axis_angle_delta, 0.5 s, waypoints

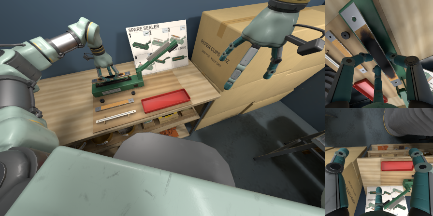R 423 -160 329, 0 0 -100, 0 100 0, 142, tips 0 -82 147, 71 41 147, -71 41 147. L 537 420 114, 0 0 -100, 85 52 0, 32, tips 0 26 147, 18 -13 145, -18 -13 145. Base. Camera 96 16 544, 55 12 -83, 21 -98 0

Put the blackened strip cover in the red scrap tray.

right position: 0.0 0.0 0.0; rotation: 0.78 -0.62 -0.12 0.1
left position: -6.6 -11.5 0.4; rotation: 0.70 0.62 -0.37 1.1; gripper: 1.7; thumb: 0.0 -0.8 -0.3; index: -0.4 0.5 -0.2; middle: 0.3 0.4 -0.2
base: 0.0 0.0 0.0
